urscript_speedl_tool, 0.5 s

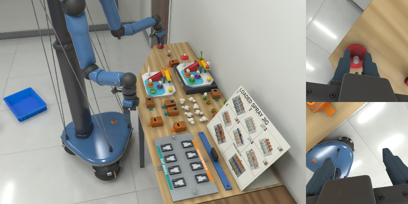R -105 991 1070, 0 100 0, -23 0 -97, 94. L 77 1057 1986, 20 97 17, 66 0 -75, 25. Base. Camera 1894, 1 64 76, 100 -1 0

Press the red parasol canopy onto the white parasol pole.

speedl(in_tool([0.000, 0.000, 0.000, 0.00, 0.00, 0.00]), a=5) # right
rq_move(0) # right
speedl(in_tool([0.000, 0.000, 0.000, 0.00, 0.00, 0.00]), a=5) # left
rq_move(254) # left
set_base([0.000, 0.000, 0.000])
